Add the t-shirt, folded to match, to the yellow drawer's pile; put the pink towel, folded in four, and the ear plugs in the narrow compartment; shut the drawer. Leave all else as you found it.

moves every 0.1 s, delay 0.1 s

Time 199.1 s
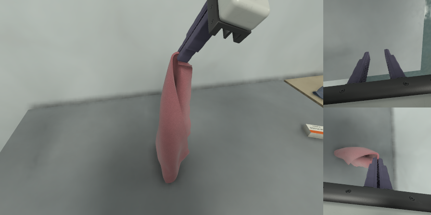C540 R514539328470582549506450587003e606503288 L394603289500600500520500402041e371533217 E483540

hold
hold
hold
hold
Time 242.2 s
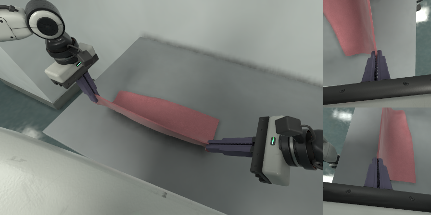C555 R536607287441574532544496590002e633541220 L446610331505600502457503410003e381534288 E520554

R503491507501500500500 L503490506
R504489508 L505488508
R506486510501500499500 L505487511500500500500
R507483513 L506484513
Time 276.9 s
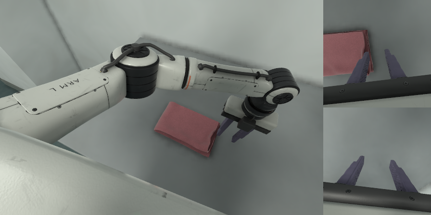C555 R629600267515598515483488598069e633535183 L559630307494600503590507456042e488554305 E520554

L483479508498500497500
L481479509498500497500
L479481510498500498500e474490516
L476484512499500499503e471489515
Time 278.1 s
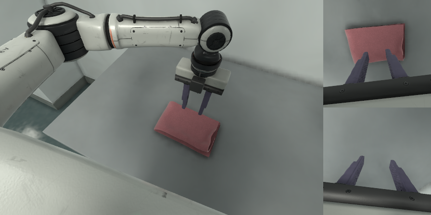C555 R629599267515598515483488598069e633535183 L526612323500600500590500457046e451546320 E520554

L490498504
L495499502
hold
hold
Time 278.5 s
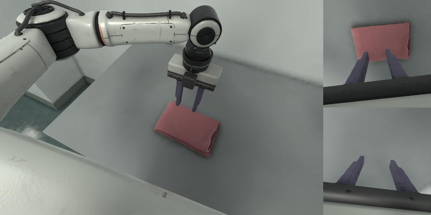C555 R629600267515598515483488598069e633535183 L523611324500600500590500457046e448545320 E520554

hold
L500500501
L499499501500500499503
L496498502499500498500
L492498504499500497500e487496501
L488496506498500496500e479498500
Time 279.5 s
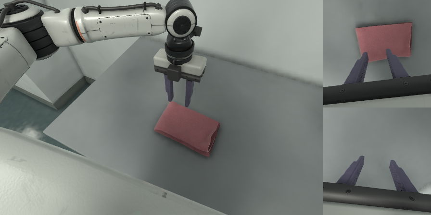C555 R629600267515598515483488598069e633535183 L515608329511599495590488457052e432545319 E520554

L483494510497500494500
L487496507497500496500
L491497505498500497500
R500500500 L496498503
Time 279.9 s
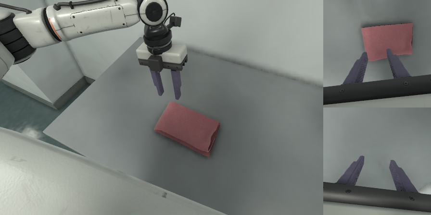C555 R629600267515598515483488598069e633535183 L508606332519598491588479458052e423546317 E520554

L498499501
hold
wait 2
R500502500 L500502500
R500507500e500507500 L500507500e499506500
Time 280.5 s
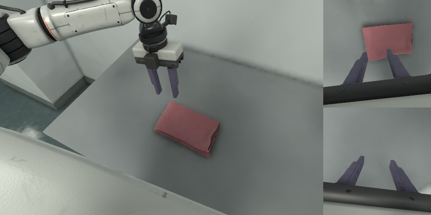C555 R629600267515598515483488598069e633535183 L507605333520598490588478458052e423546317 E520554

R500514500e500515500 L500514500e499514500
R500520500e500520500 L500520501e499520500
R500525500e500521500 L500525501e499523499
R500525500e500521500 L500525500e499523499
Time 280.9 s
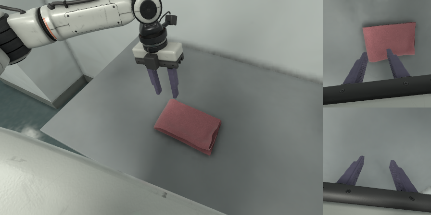C555 R629600267515598515483488598069e633536183 L507606333520598490588478458052e422547317 E520554

R500521500e500520500 L500521500e499520500
R500519500e500520500 L500519500e499519500
R500520500e500520500 L500521500e499521500
R500520500e500521500 L500520500e499521500
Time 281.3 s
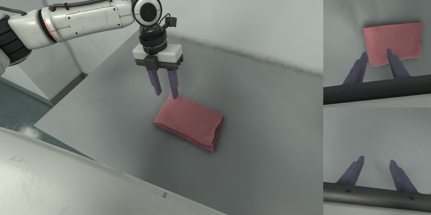C555 R629601267515598515483488598069e633536183 L507607333520598490588478458052e422548317 E520554

R500520500e500522500 L500520500e499521500
R500522500e500522500 L500521500e499522500
R500521500e500522500 L500521500e500522500
R500516500e500522500 L500517500e500520500
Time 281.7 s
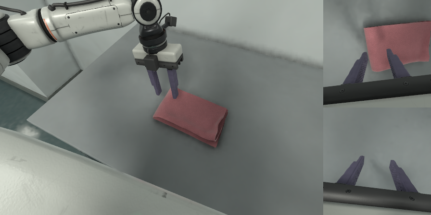C555 R629601267515598515483488598069e633536183 L507607333520598490588478458052e422547317 E520554

R500509500e500514500 L501509500e500512500
hold
L500500500
hold
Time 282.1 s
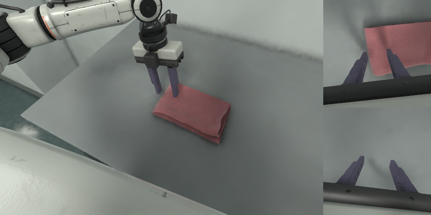C555 R629599267515598515483488598069e633535184 L507605333520598491588478458052e422545317 E520554

hold
hold
hold
L500501500
L500502500
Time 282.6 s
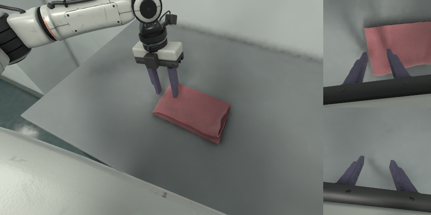C555 R629600267515598515483488598069e633535184 L507605333520598490588478458052e422546317 E520554

L500503500
L499505500
L499506500
L499507500500501499500
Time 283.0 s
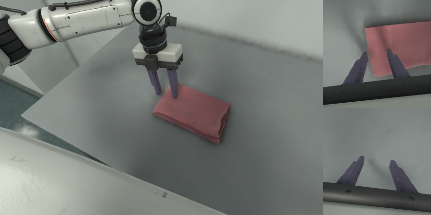C555 R629600267515598515483488598069e633535184 L507607333520598490588478458052e422547317 E520554

L500508500
L499508501
L499507501
L500505500
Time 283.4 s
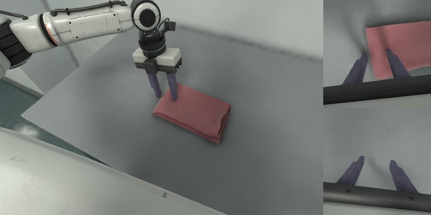C555 R629600267515598515483488598069e633535184 L507611333521597490587477457052e422548316 E520554

L500504500
hold
hold
L500501500
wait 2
L500502500500500500496
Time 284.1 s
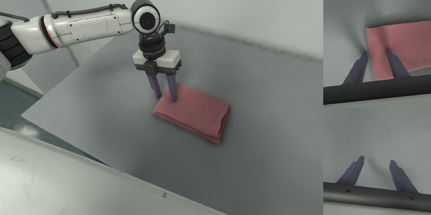C555 R629600267515598515483488598069e633535184 L507612333521597490587477457052e422549316 E520554

L500503500500500500491
L501502500499500499500
L501502499499500499494
L502501499499500498500
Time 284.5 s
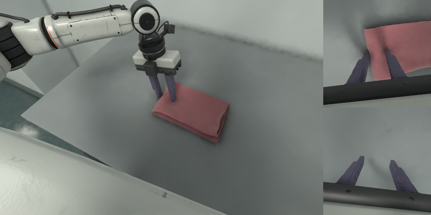C555 R629600267515598515483488598069e633535184 L507612333522597489587475457038e421549316 E520554

L502502499499500498495
L502502499498500497500
L502502499498500497496
L502501498499500498500
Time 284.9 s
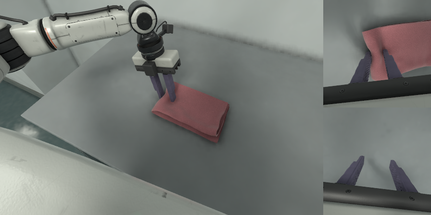C555 R629600267515598515483488598069e633535184 L508612333527596487586470458030e420550315 E520554

L502501498499499498495
L503502498499500498500
L503502498498500497495
L503501498498500497500
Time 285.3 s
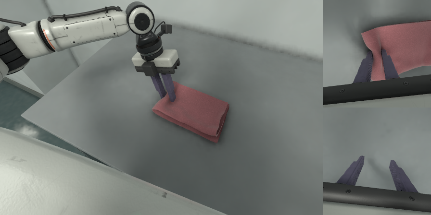C555 R629600267515598515483488598069e633535184 L509612332530594485585467459021e419551315 E520554

L502501499499500498492
L502501499499500498500
L502501498499500498492
L502502499499500498492
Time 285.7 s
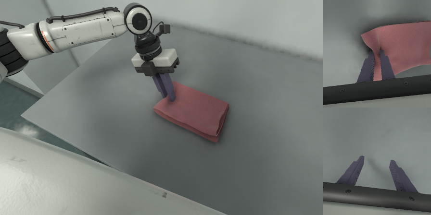C555 R629600267515598515483488598069e633535184 L510611332533593484583463459012e418552314 E520554

L501502499499500499503
hold
hold
L500500500
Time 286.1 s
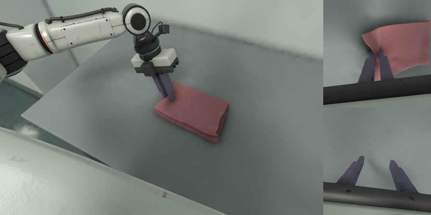C555 R629600267515598515483488598069e633535184 L510611332534592483583462460016e418552314 E520554

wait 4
L500501500500500500492
L500501500500500500492
L500501500500500500492
hold
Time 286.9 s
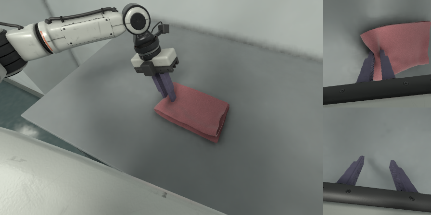C555 R629600267515598515483488598069e633535184 L510611332535592483583462460012e418552314 E520554

L500501500500500500494
L500501500500500500494
L500501500500500500494
L500501500500500501494
L500501500500500501494
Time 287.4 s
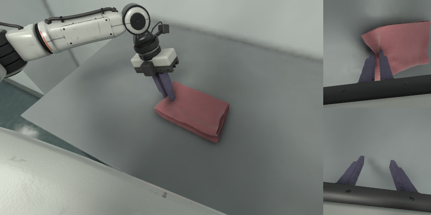C555 R629600267515598515483488598069e633535184 L510611332534592483583462460011e418552314 E520554

hold
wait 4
L500500500
L501497500
L502494500501500501500
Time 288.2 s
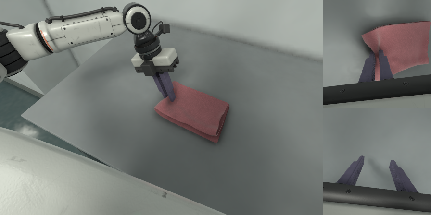C555 R629600267515598515483488598069e633535184 L510610331534592483583462460011e418552314 E520554

L503491499
L504487498501500501500
L505483498501500502500
L507480497501500503500
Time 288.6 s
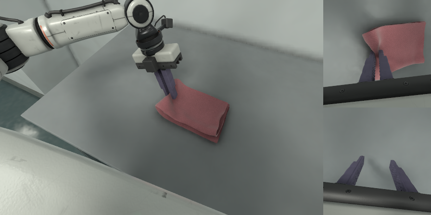C555 R629600267515598515483488598069e633535183 L512605331532594485584465459010e420549316 E520554

L508478496502500503500
L508477496502500503500
L509475495502500504500
L510474495502500505500
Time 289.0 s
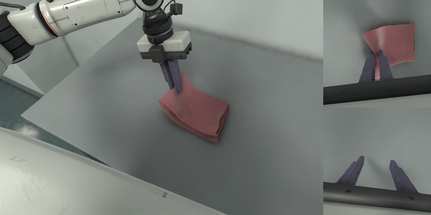C555 R629600267515598515483488598069e633535184 L516595329527595488586470458010e426544318 E520554

L511473494502500505500
L512473494502500505500
Re500500500 L512474494502500505500e522479503
L512475493502499505500
